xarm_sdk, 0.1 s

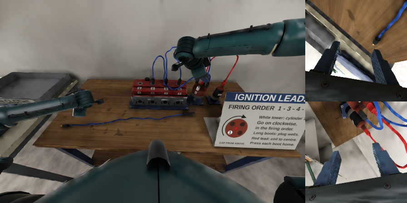R 547 -226 308, 37 -64 -67, 91 14 38, 55. L 449 432 139, 28 68 -67, -87 -11 -48, 55. Base. Head 2 47. Camera 109 3 573, 69 3 -73, 4 -100 0
right.set_servo_cartesian([546.9, -226.1, 307.7, 150.3, 39.8, 78.4])
right.set_gripper_position(427)
left.set_servo_cartesian([448.5, 432.2, 139.3, -144.6, 34.3, -60.9])
left.set_gripper_position(426)
base.move(0.0, 0.0, 0.0)
head.move(2.2, 46.5)

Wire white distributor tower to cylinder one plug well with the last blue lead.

right.set_servo_cartesian([540.9, -213.5, 261.8, 157.4, 43.7, 82.3])
left.set_servo_cartesian([436.8, 465.8, 124.2, -152.6, 40.3, -65.8])
base.move(0.0, 0.1, 0.0)
head.move(2.3, 46.5)
